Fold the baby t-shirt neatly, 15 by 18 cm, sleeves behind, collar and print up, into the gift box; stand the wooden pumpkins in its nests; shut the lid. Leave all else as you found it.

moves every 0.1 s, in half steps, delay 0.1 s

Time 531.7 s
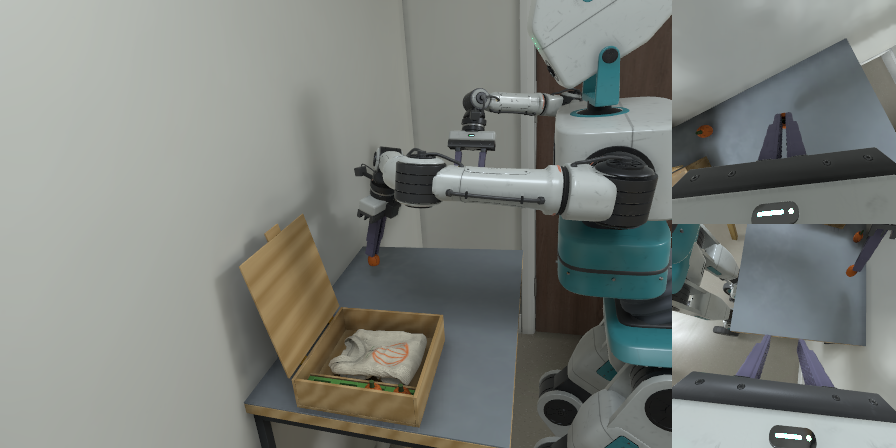C520 R579612586477590463408492539050e668567619 L506630543476595520564500577008e529559455

L506488449
L506490447500498500500
L504492443498496501500
L503492439497494499500
L502492435499492498500
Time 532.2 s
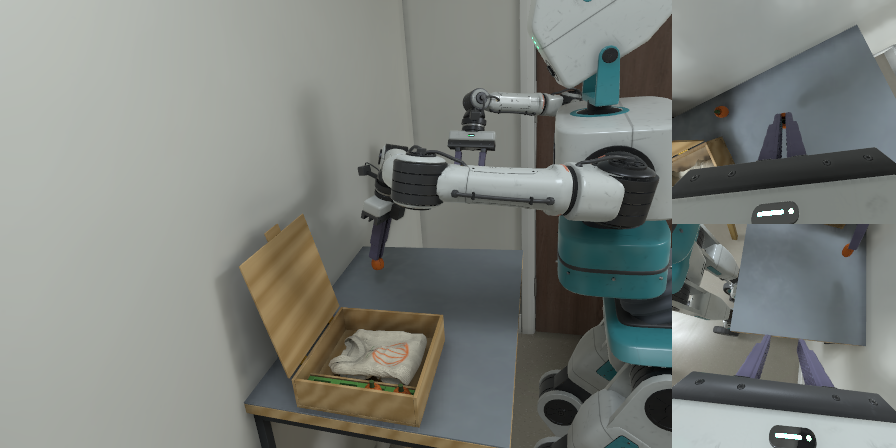C520 R579612586477590463408492539050e668567619 L508627529475595520563501578008e526555441

L502492431499492498500
L501494427499492498500
L499496428500490500500
L496496427498490501500
L494494426497490499500
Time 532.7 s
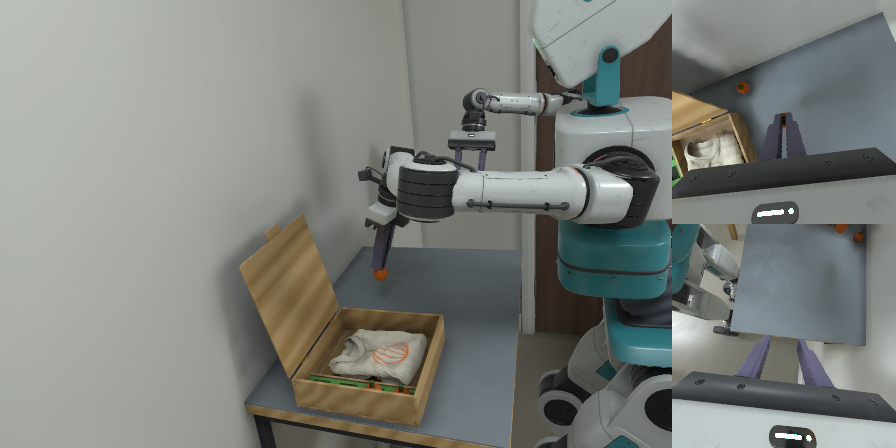C520 R579612586477590463408492539050e668567619 L508625509474595518556500583008e527554422

L491496424499490498500
L489498425500490500500e521496437
L485498426498492501500e523498440
L484498427500492500500
L478500425499492498500
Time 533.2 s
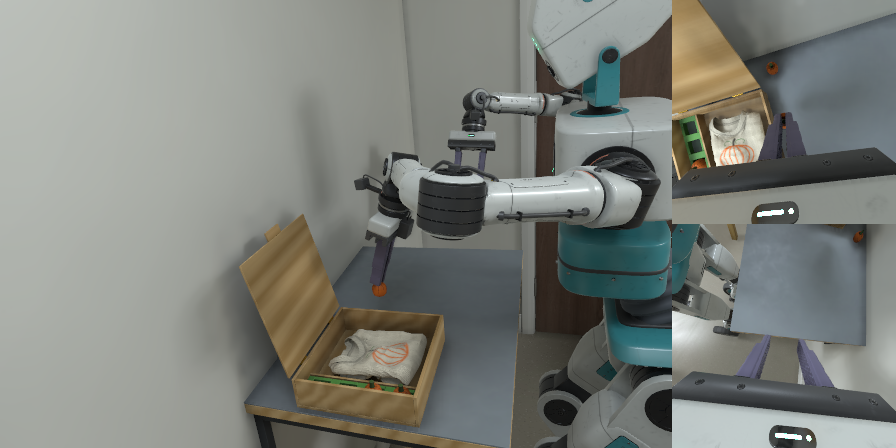C520 R579612586477590463408492539050e668567619 L505624489472595515549500587008e532554404

L474500420497492499500
L470500413498494501500
L468502407500494500500
L464502404500492500500
L464502403498492501500
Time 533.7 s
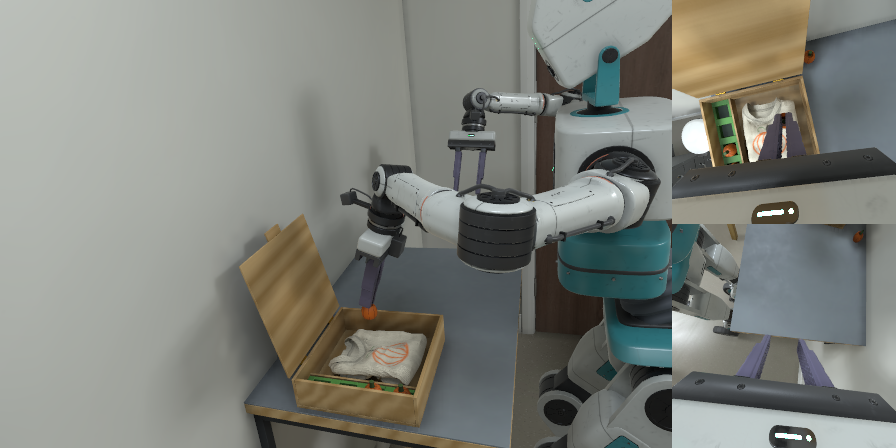C520 R579612586477590463408492539050e668567619 L498624465472595513543500590008e542559386

L465504406498494501500
L465504413500494500500
L469502422500494500500
L473502433
L479504450498498501500
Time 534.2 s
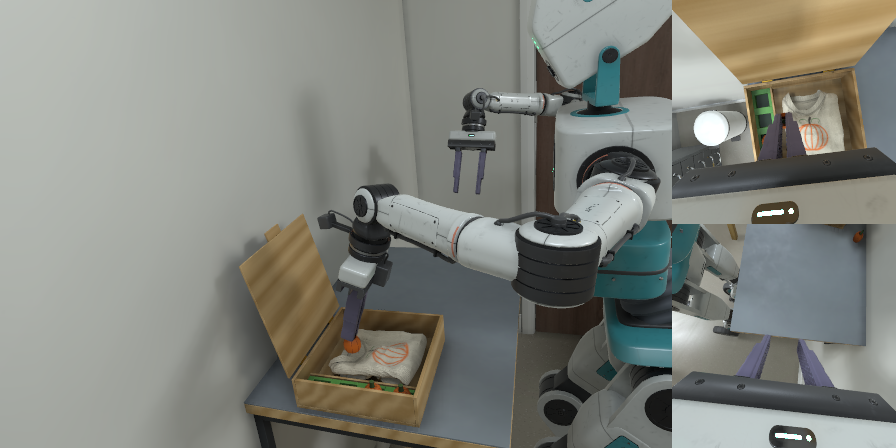C520 R579612586477590463408492539050e668567619 L488624440471595512537500593008e554564373

L486506467498498501500
L490508480
L493510488
L497516493
L498520494
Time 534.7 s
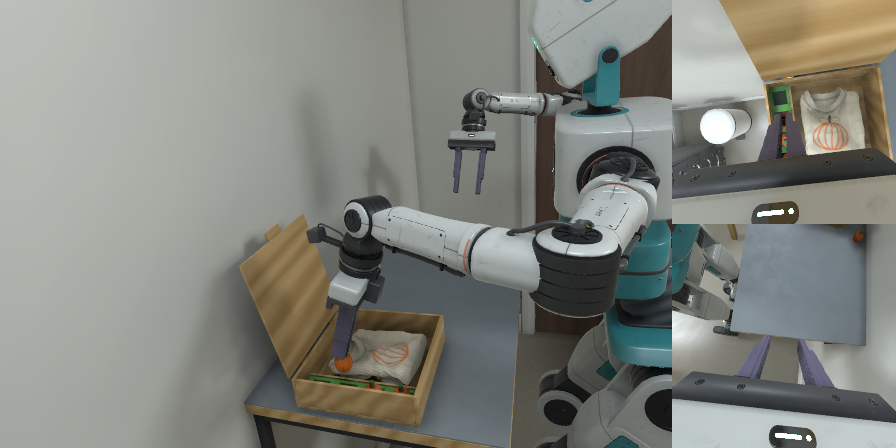C520 R579612586477590463408492539050e668567619 L484626431471595511536501593008e557566371

L499524496
L499528496
L499530496
L499528498
L500518500
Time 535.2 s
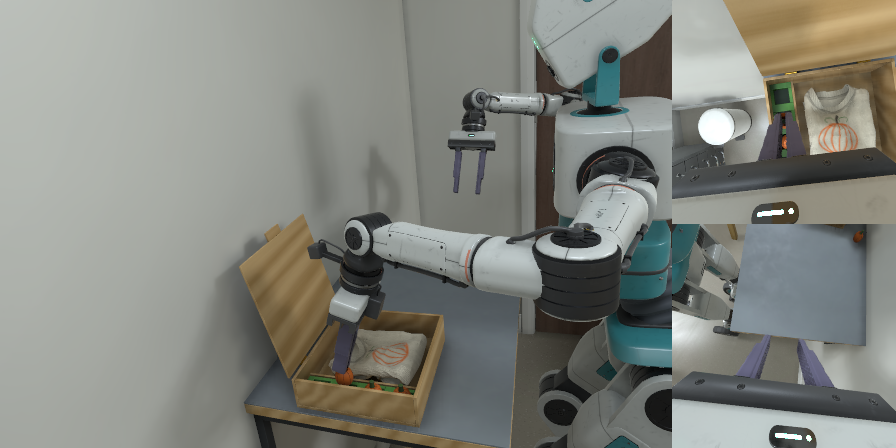C520 R579612586477590463408492539050e668567619 L484633430471595510536501593008e557567370

L500506500
hold
hold
L500502500
L498504501
L498506501
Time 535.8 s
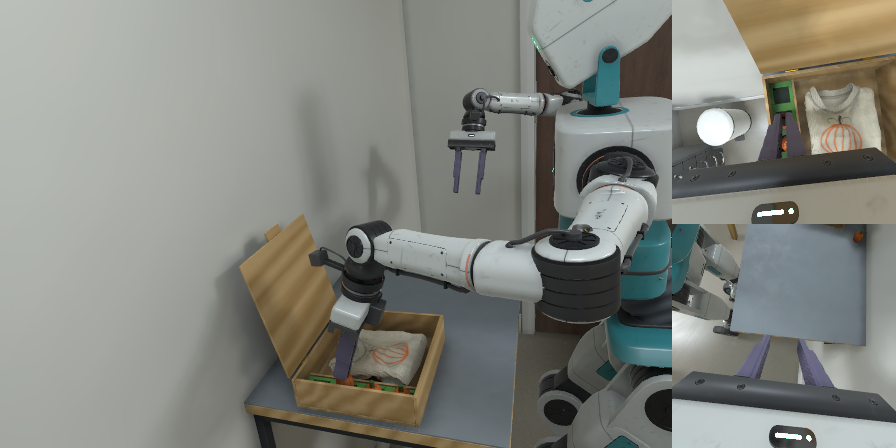C520 R579612586477590463408492539050e668567619 L484636430471595511536501593008e557567370

L500506500
L500506500
L500506500502500499500
Re499500498 L500506500e498492501
L500506500
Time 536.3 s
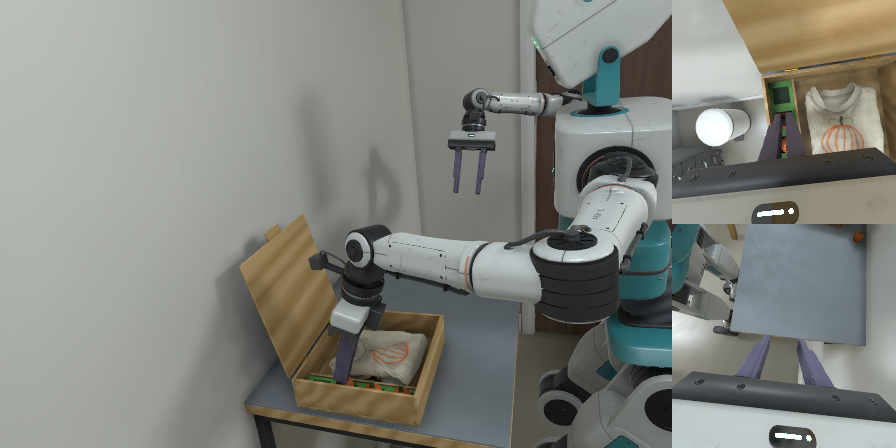C520 R579612586477590463408492539050e668567619 L483638430471595511536500593008e557568371

L498504501
L498506501
L498506501
L500506500
hold
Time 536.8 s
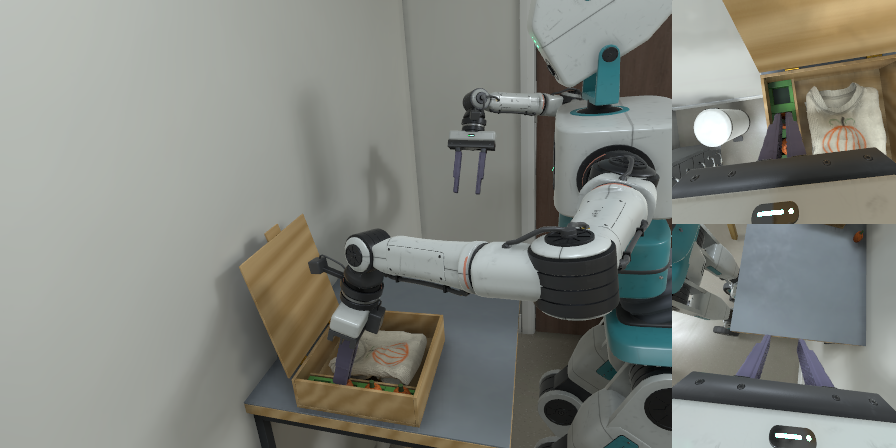C520 R579612586477590463408492539050e668567619 L483639430471595511536500593008e557567371

hold
hold
L500502500499500498510
hold
hold
hold
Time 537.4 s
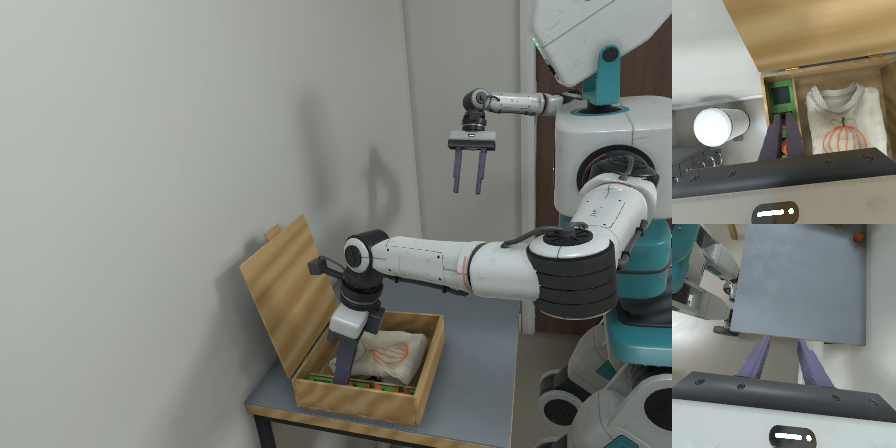C520 R579612586477590463408492539050e668567619 L483640430471595511536500593008e556567371

hold
hold
hold
L500498500
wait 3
L500498500
L500496500
hold
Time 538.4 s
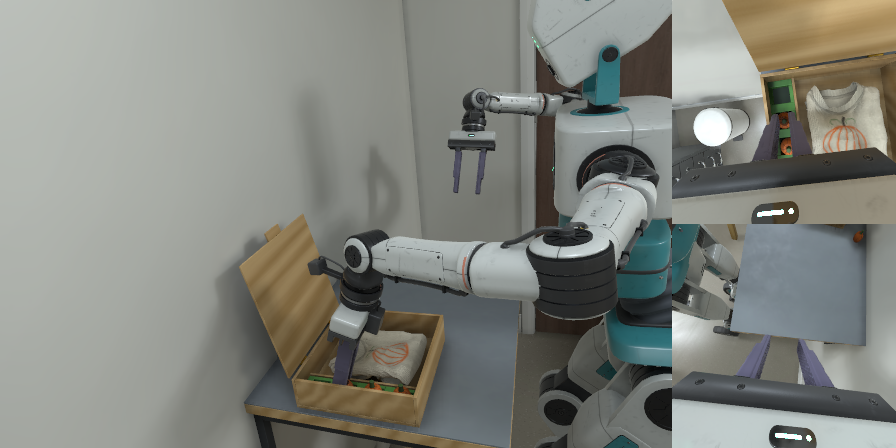C520 R579612586477590463408492539050e668567619 L483640430472595511536500593018e556567371

hold
hold
L502490499
L502480499
L502476499
